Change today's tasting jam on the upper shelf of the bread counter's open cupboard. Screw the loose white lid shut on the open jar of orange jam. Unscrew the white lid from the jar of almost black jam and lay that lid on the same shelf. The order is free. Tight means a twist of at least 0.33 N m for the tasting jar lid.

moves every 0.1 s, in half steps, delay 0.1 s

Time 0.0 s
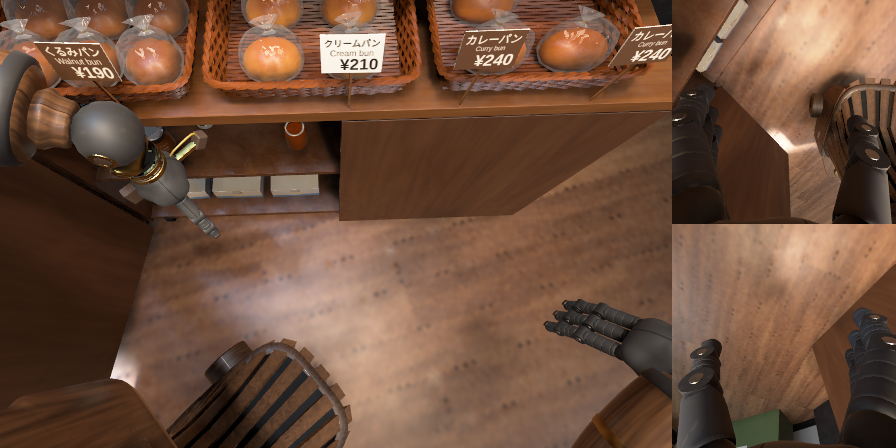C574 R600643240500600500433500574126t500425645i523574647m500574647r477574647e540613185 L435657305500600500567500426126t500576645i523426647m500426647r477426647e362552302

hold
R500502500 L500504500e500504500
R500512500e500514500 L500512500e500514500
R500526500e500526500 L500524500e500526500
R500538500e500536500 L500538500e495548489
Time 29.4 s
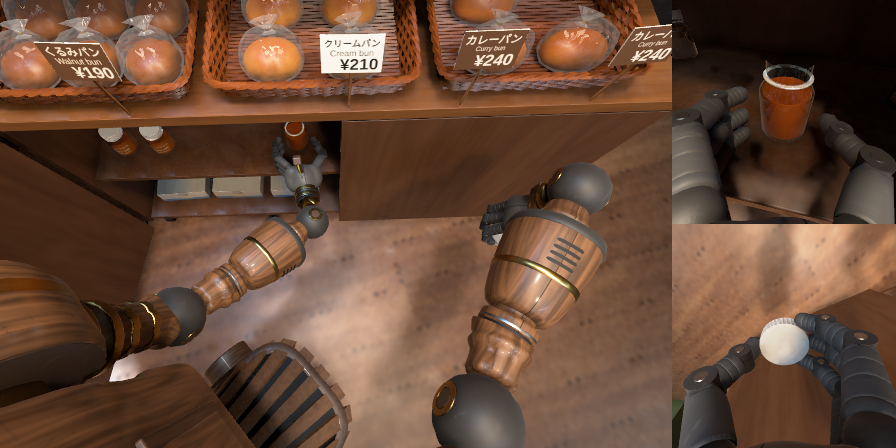C574 R588680296500600500405500532042t500470644i523519646m500530646r477519646e542617224 L477712366481520596598500520069t500544644i523457647m500457647r477457646e433661255

L495502526t500500501i500501500m500501500r500501500
L497500513
Lt500502500
hold
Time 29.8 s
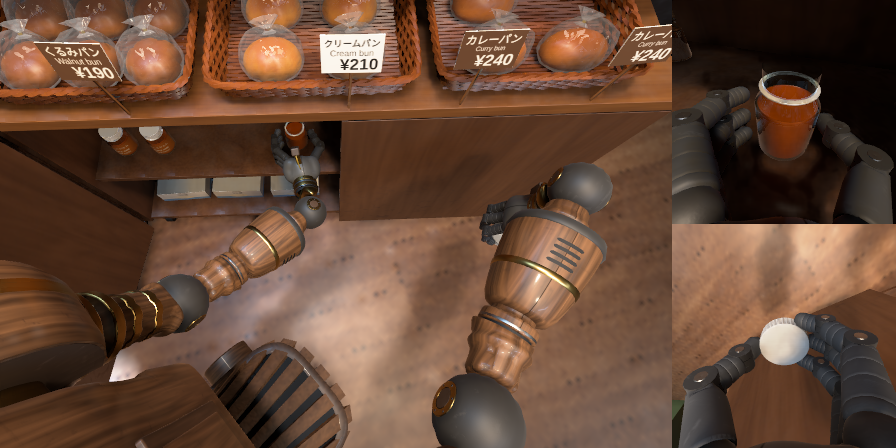C574 R588680296500600500405500532042t500470644i523519646m500530646r477519646e542617224 L476713370481521596598500520066t500542645i523459647m500459647r477459646e434660260

Rt500531488m500479494r500483494 Lt500496500i500504500m500504500r500504500
Lt500495500i500505500m500505500r500505500
Lt500495500i500505500m500505500r500505500
Lt500495500i500505500m500505500r500505500
Lt500495500i500505500m500505500r500505500
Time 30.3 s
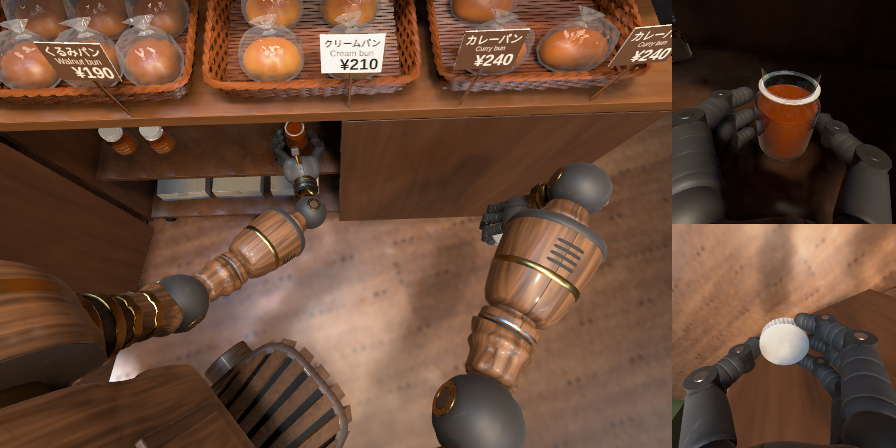C574 R588680296500600500405500532042t500470644i523519646m500530646r477519646e542617224 L476713370481521596598500520059t500539645i523462647m500462647r477463646e434660260

Lt500501500i500505500m500505500r500505500
Lt500501500i500505500m500505500r500500501
Li500505500m500499500r500499500
Li500505500m500499500
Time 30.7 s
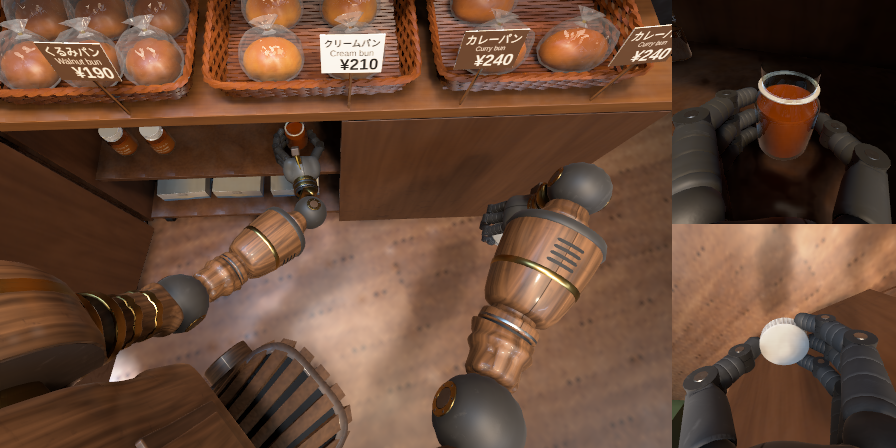C574 R588680296500600500405500532042t500470644i523519646m500530646r477519646e542617224 L476713370481521596598500520055t500539645i523468647m500467647r477465647e434660260

Lt500486498i500506499m500506499r500507499
Lt500473493i500512497m500514497r500515497
Lt500463487i500518495m500520495r500520495
R500500500500494500500 L499498498i500519495
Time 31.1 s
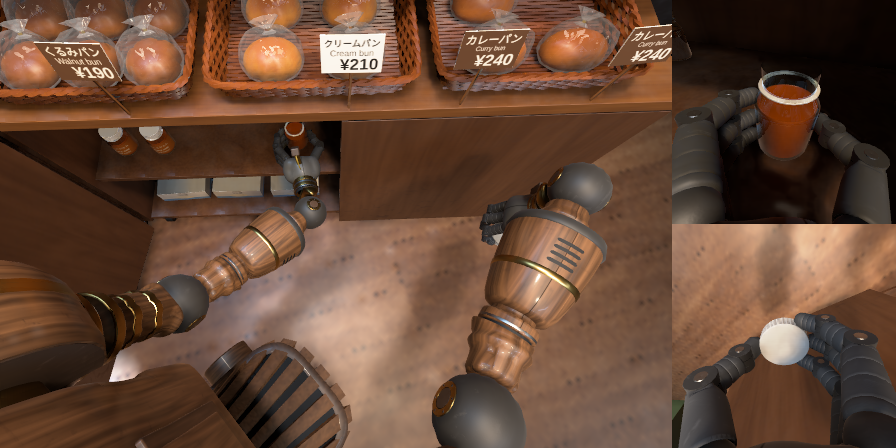C574 R588680296500600500405500532042t500470644i523519646m500530646r477519646e542617224 L476713370481521596598500520052t500537645i523469647m500467646r477467646e434660260

R500500500500462500500 L501488489500502500500t500464487i500521494m500521495r500520495
R499498498502426499500 L506478476500506500500
R499498498502410499500 L510474454500516500500
R500498500500408500500 L511476435500526500500
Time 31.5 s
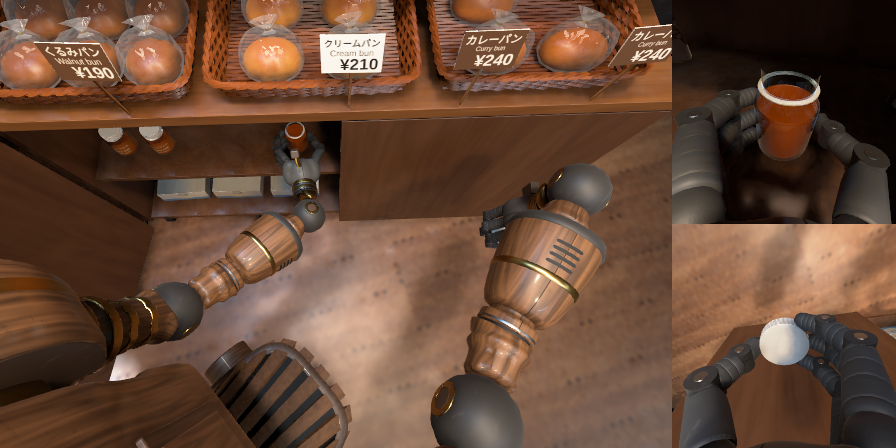C574 R588680296500600500400500494042t500470644i523519646m500530646r477519646e542618224 L477710366484521596599500516051t500536644i523469646m500468646r477467646e432661257

R500498500500408500500 L514482423500532500500
R500498500500414500500 L519486418502536499500
R499500498500446500500 L523494419502538499500
L526506422502538499500
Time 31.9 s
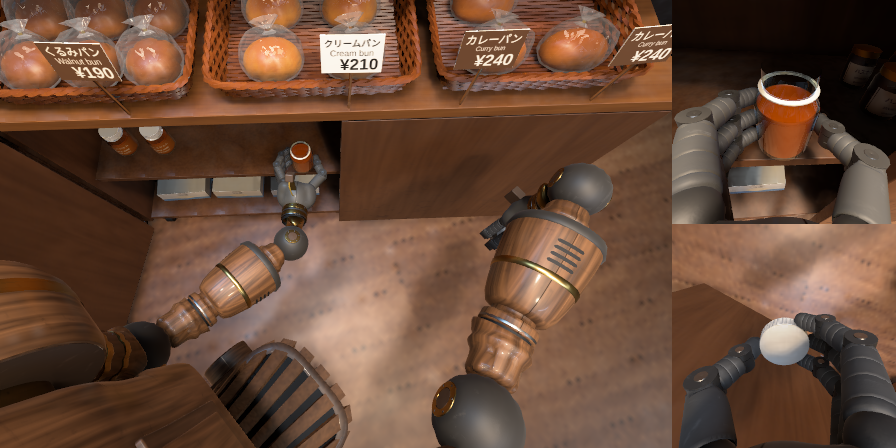C574 R588680296500600500424500435042t500470644i523519646m500530646r477519646e542618224 L481707349509521597600500491051t500536644i523469646m500468646r477467646e419662240

L532520429502538499500
L537534438500538500500
L538542452500534500500
L540546464500528500500
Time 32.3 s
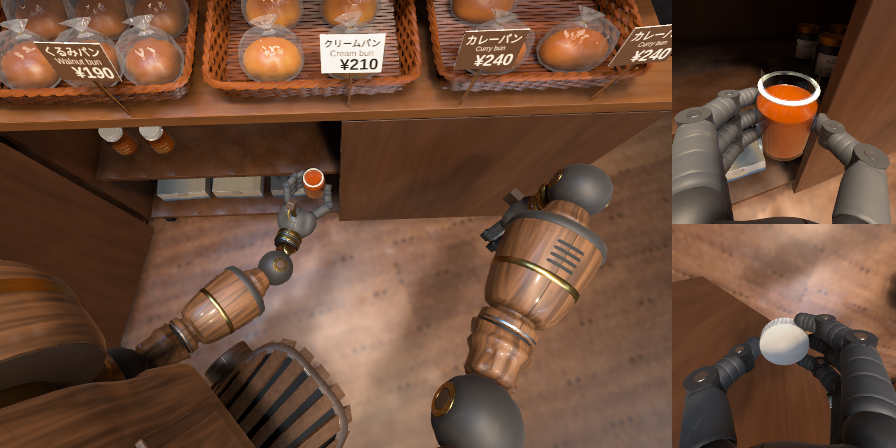C574 R588680296500600500426500433042t500470644i523519646m500530646r477519646e542618224 L489712334535521591593500464051t500536644i523469646m500468646r477467646e412661230

L544546471500526500500
L545542475500524500500
L548538478500522500500
R500498500 L550536480500522500500
